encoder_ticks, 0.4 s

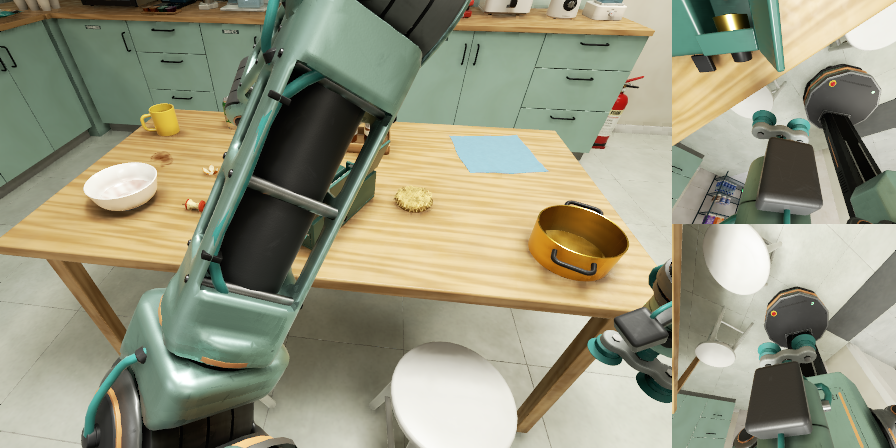R joints 140 -1 64 94 59 -48 7, 458 28 211, 0 0 -100, 0 -100 0, 40. L joints 146 -2 -67 125 -40 -35 -40, 329 501 146, 0 0 -100, -5 -100 0, 40. Torso joints 496. Camera 101 68 567, 46 60 -65, 79 -61 0
3640,2037,2779,3121,2716,1503,2131,40,3705,2020,1291,3468,1591,1654,1598,40,496

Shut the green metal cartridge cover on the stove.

3640,2036,2779,3121,2716,1503,2131,40,3710,1963,1312,3495,1570,1652,1453,40,496
